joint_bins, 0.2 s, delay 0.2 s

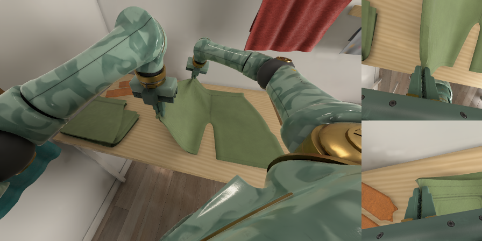R joints 92 54 -79 67 86 -79 84, 684 -488 904, 46 -21 -86, -66 -73 -17, 4. L joints 100 -14 -71 77 127 -132 88, 443 -149 993, 7 -7 -100, -74 -67 0, 4. Torso joints 238. Base. Head -34 49. Camera 175 -45 1269, 54 -37 -75, -57 -82 0

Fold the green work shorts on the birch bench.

128 128 128 128 128 128 128 0 128 128 128 128 128 128 128 0 128 127 127 128 128 128
